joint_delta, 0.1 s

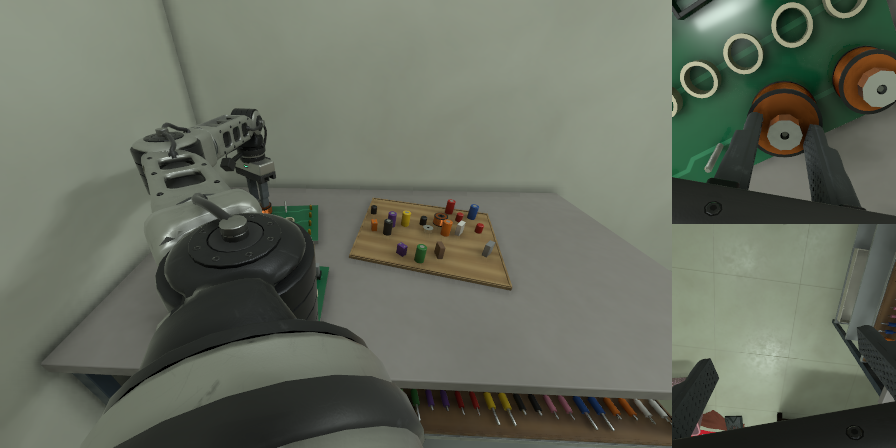R joints 158 36 -122 91 -39 105 -134, 353 -196 374, 0 0 -100, 0 100 0, 110. L joints 90 112 -90 49 -90 90 150, 67 772 55, 0 0 -100, -55 83 0, 34. Torso joints 311. Base. Head 72 33. Camera 68 84 404, 26 79 -55, 95 -31 0

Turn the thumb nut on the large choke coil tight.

L499500500499501500508466
